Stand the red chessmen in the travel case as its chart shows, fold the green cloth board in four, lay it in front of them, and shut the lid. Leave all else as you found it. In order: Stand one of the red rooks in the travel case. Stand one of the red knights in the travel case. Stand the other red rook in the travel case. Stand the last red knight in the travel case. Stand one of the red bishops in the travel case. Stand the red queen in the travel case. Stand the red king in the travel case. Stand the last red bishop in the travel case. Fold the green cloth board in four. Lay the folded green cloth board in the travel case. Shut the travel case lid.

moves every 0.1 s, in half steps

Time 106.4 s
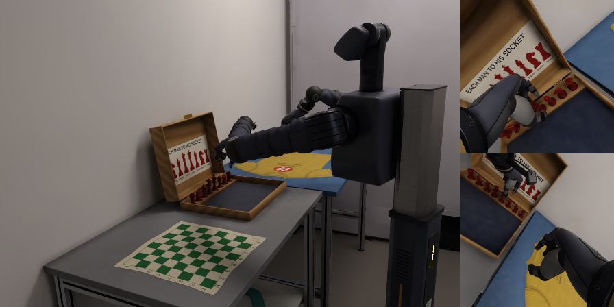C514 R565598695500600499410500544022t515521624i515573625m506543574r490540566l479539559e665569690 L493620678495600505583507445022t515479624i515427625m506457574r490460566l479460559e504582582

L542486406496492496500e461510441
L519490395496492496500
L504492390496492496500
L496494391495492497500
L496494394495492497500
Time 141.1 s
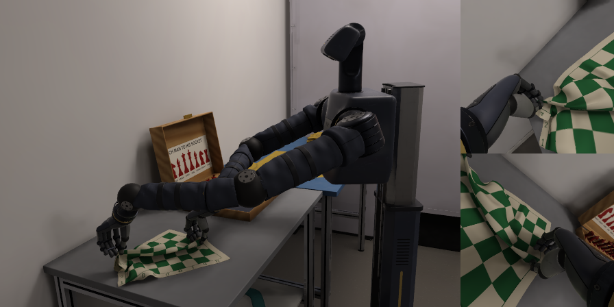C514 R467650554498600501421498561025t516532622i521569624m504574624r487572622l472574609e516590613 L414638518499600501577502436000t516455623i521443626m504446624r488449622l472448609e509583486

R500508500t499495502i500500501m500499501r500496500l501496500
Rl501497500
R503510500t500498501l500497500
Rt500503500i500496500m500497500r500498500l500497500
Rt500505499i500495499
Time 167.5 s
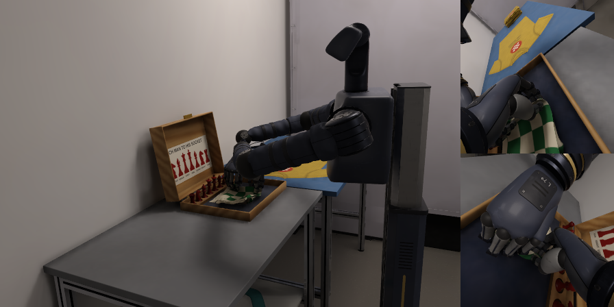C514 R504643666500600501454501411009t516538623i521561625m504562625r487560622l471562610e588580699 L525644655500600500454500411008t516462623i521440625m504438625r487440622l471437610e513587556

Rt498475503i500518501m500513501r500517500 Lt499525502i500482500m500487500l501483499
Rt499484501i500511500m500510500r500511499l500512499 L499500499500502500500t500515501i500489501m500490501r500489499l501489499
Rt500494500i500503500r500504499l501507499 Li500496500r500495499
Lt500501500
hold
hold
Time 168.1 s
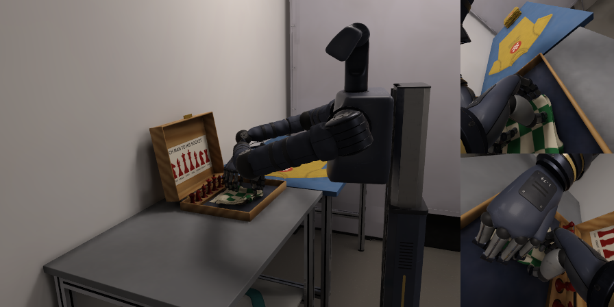C514 R504643666500600501454501411042t515518624i521575625m504575625r487575621l473577609e588580699 L524644655500600500453500412042t515482624i521425625m504425626r487425621l472423609e513588556

R501498499 L500496500
R501484499 L500480500
R500466500 L500460500
R500442500 L500436497
R503424497500502500500 L498418489500498500500
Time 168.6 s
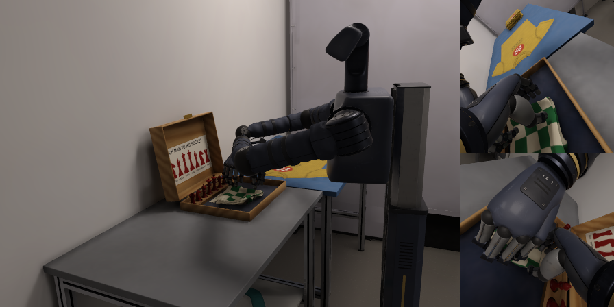C514 R504636666500600501454501411042t515518624i521575625m504575625r487575621l473578609e589577700 L524636655500600500453500412042t515482624i521425625m504425626r487424621l472423609e511584556

R516416497500516500500 L486418467500490500500e461450462
R530418495500530500500 L477432441500482500500e450448435
R547426493500540500500 L471454419500476500500e451462415
R557438489500546500500 L469474408500470500500e458476398
R557454489499544499500 L466484405499468499500
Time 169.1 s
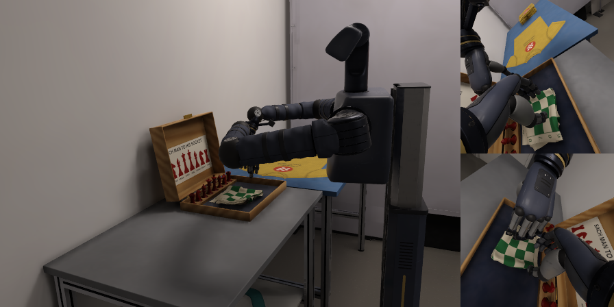C514 R511617665500600501434501425042t515518624i521575625m504575625r487575621l473578609e604567704 L519620641499600500467500406042t515482624i521425625m504425626r487424621l472423609e500573537

R549466491499538499500 L466486405499468499500
R536476495500528500500 L464486406499466499500
R524484497499518501500 L464486406499466499500
R513492497 L466486405499468499500
R504498499499502499500 L466486405500468500500e505484397
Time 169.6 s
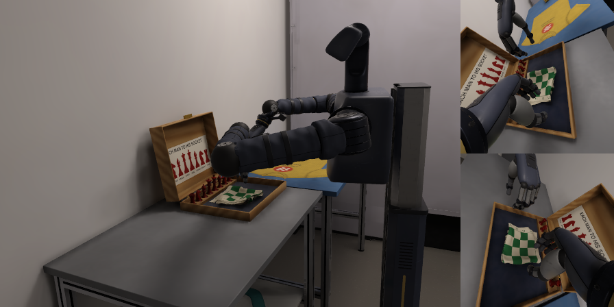C514 R522609663499600500416500446042t515518624i521575625m504575625r487575621l473578609e616562705 L509616612500600501501501400042t515482624i521425625m504425626r487424621l472423609e496570508

L463486404500468500500
L464486406497468500500
L467486406497468500500
L467486409500468500500
L469488417499472499500
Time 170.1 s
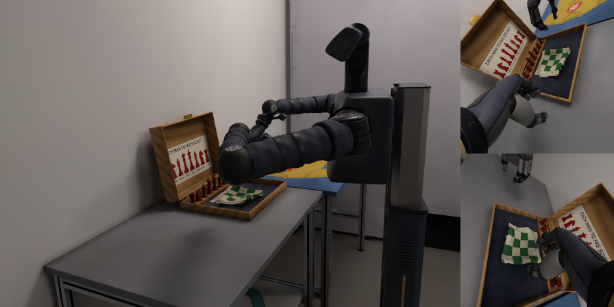C514 R522610663500600500416500446042t515518624i521575625m504575625r487575621l473578609e616562705 L501612588500600501529501404042t515482624i521425625m504425626r487424621l472423609e502567482

L473490430499476499500e529486437
R500500500 L479492449499482501500e522486456
L488496465499488501500e516490470
L495498483
L499498496
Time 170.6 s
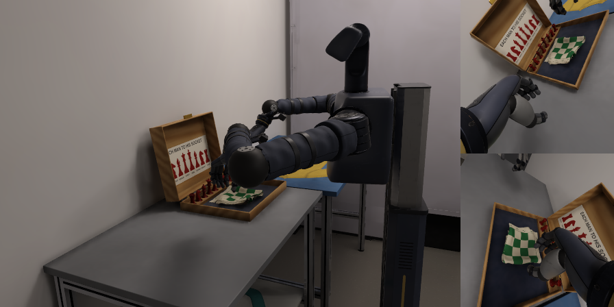C514 R522609663500600500416500446042t515518624i521575625m504575625r487575621l473578609e616562705 L495610573500600501546501411042t515482624i521425625m504425626r487424621l472423609e508565470

hold
hold
R492514497500512500500t500496500i500504500m500504500r500504500l500504500
R481532493501526501500t500488500i500513500m500512500r500513500l500512500
R468552488501540501500t500485500i500515500m500515500r500515500l500512500
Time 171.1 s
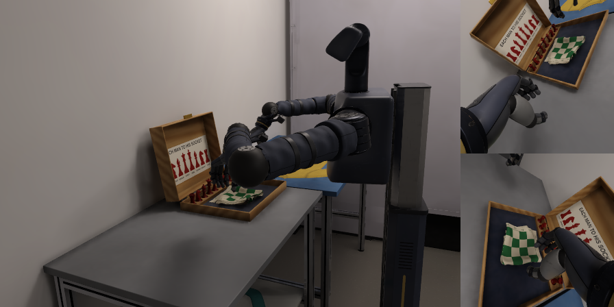C514 R521612663500600500412500452046t515516624i521577626m504577625r487578622l473580609e614563705 L495610573499600500546500411042t515482624i521425625m504425626r487424621l472423609e508565471

R460566485501552501500t500489500
R457572482501558501500l500503499e446534497
R456574480500560503500l500502499e438538494
R461574484501552504500e441548488
R470572487501540504500
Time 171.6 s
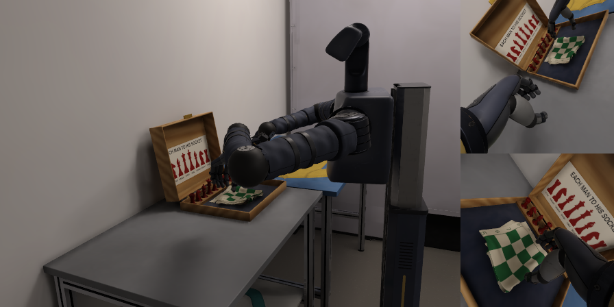C514 R509632658499600500400499503073t515503624i521590625m504591625r487591621l473589609e600573703 L495610573499600500546500411042t515482624i521425625m504425626r487424621l472423609e508564471

R479566492500524503500
R488560495
R496546498
R500530500
R499514499
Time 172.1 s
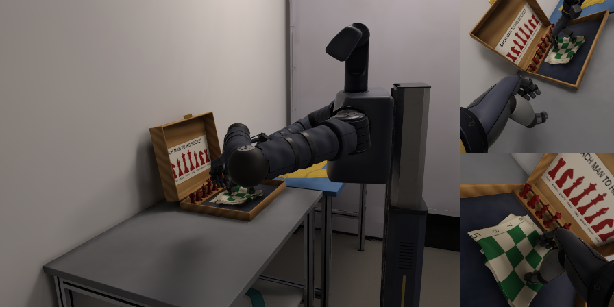C514 R506646657498600500401498514073t515503624i521590625m504591625r487591621l473589609e595581700 L495610573499600500546500411042t515482624i521425625m504425626r487424621l472423609e508564471

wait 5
R501500501
hold
hold
hold
hold
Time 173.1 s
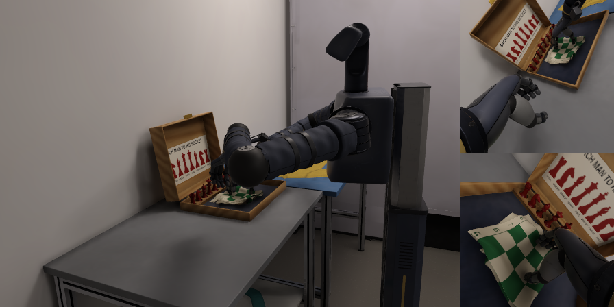C514 R506647657498600500401498514073t515503624i521590625m504591625r487591621l473589609e595582700 L495610573499600500546500411042t515482624i521425625m504425626r487424621l472423609e508564471

R500504500
R500506500
R500508500
R504508507
R510508520
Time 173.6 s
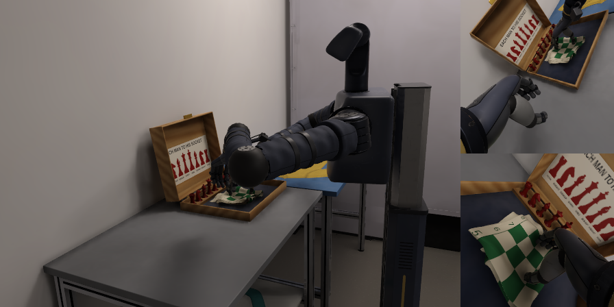C514 R506647658498600500401497513073t516503624i521591625m504591625r487591621l473589609e596582700 L495610573499600500546501411042t515482624i521425625m504425626r487424621l472423609e508564471

R517506531
R519506534
R515506526
hold
Rt498501500
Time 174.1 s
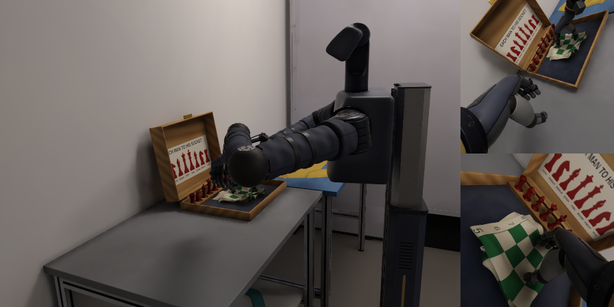C514 R509647663498600500401498514073t516503624i521591625m504591625r487591621l473589609e601579702 L495610573499600500546500411042t515482624i521425625m504425626r487424621l472423609e508564471

hold
Rm500499501
R507506507t498501500
R513506521
R519506531m500499500
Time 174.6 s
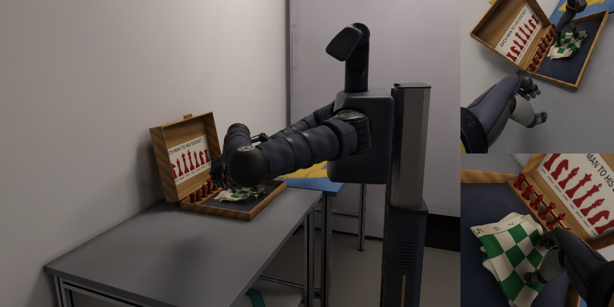C514 R510647666497600501401497514073t515503624i521591625m504591626r487591621l473589609e602578702 L495610573499600500546500411042t515482624i521425625m504425626r487424621l472423609e508564471

R523506538t498500500
R525506540
R525506540
R525506537
R521506532
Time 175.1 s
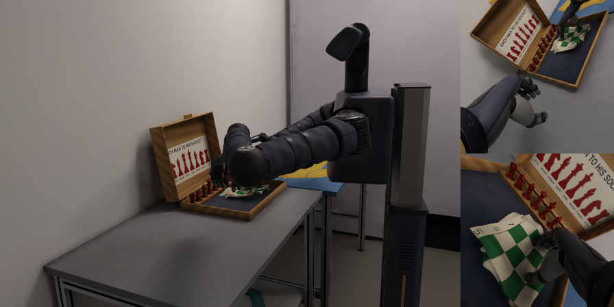C514 R515647675497600501401497514073t515503624i521591625m504591625r487591621l473589609e610573704 L495610573499600500546501411042t515482624i521425625m504425626r487424621l472423609e508564471

R514506522
hold
R504506504
hold
hold
R503486503
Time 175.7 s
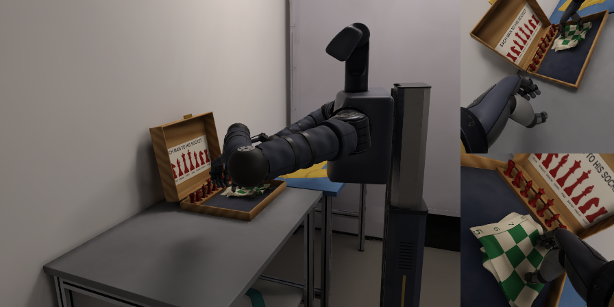C514 R517647677497600500401497513073t515503624i521591625m504591625r487591621l473589609e612572704 L495610573499600500546500411042t515482624i521425625m504425626r487424621l472423609e508564471

R504464499501498499500t499499500
R511444479500490503500t500499500
R522440456500480506500t501500500m500501500
R536458436500470508500
R546482422498466510500
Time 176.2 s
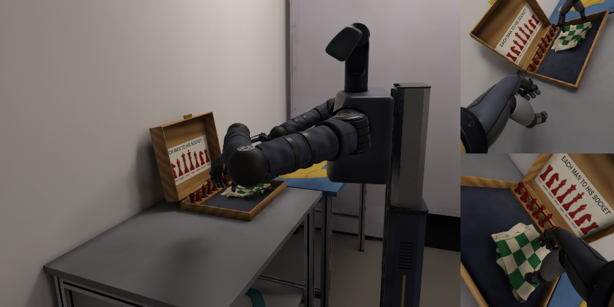C514 R522635669494600500400494500073t514503624i521591625m504591625r487591621l473589609e619566704 L495610573500600500546500411042t515482624i521425625m504425626r487424621l472423609e508564471

R543498425498468510500
R536500436498472507500
R527500452498478504500
R519500467498486504500
R509500484500492503500
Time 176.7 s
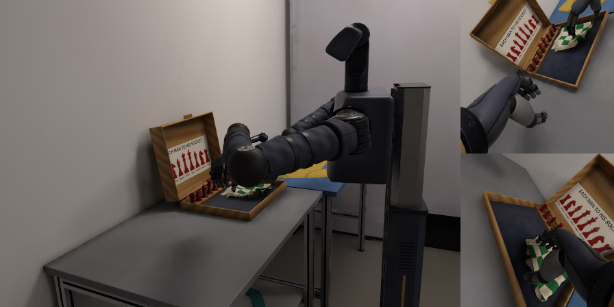C514 R530635654488599497403488478073t514503624i521591625m504591625r487591621l473589609e623564704 L495610573500600500546500411042t515482624i521425625m504425626r487424621l472423609e508564471

hold
hold
hold
hold
hold
R500492500e499492501 L500492500e500494500
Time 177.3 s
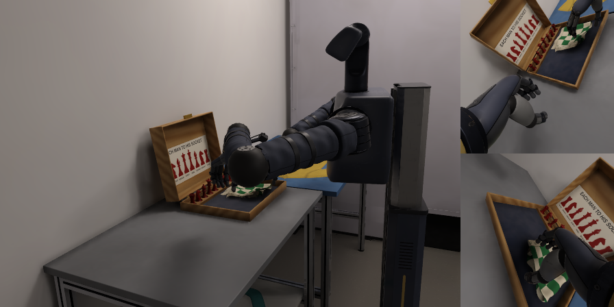C514 R531635653487599497404487475073t514503624i521591625m504591625r487591621l473589609e623564704 L495610573500600500546500411042t515482624i521425625m504425626r487424621l472423609e508564471

R500480500e499478501 L500478500e500480500
R500464500e500466500 L500464500e500468500
R501452499e503460500 L501454499e500460500
R501456499e503462500 L501456499e500462500
R500464500e500466500 L500464500e500466500
